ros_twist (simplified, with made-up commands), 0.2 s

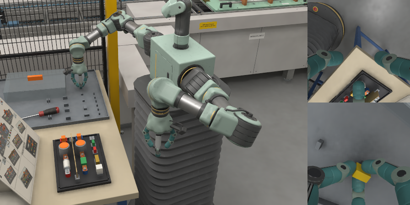R 331 -570 895, 0 0 -100, -17 -99 -1, 9, tips 0 -12 146, 12 6 146, -11 6 146. L 303 370 1157, 0 0 -100, 51 86 0, 48, tips 0 32 146, 28 -16 146, -28 -16 147. Base. Camera 777 1275 2027, -37 -75 -56, -90 43 3

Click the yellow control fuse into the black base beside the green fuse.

right_twist: {linear: {x: 0.008, y: 0.050, z: 0.127}, angular: {x: 0.00, y: 0.01, z: -0.31}}
right_gripper: {position: 0.000}
right_thumb: {thumb_x: 0.000, thumb_y: 0.000, thumb_z: 0.000}
right_index: {index_x: 0.000, index_y: 0.000, index_z: 0.000}
right_middle: {middle_x: 0.000, middle_y: 0.000, middle_z: 0.000}
left_twist: {linear: {x: 0.000, y: 0.000, z: 0.000}, angular: {x: 0.00, y: 0.00, z: 0.00}}
left_gripper: {position: 0.048}
left_thumb: {thumb_x: 0.000, thumb_y: 0.000, thumb_z: 0.000}
left_index: {index_x: 0.000, index_y: 0.000, index_z: 0.000}
left_middle: {middle_x: 0.000, middle_y: 0.000, middle_z: 0.000}
cmd_vel: {linear: {x: 0.000, y: 0.000}, angular: {z: 0.00}}
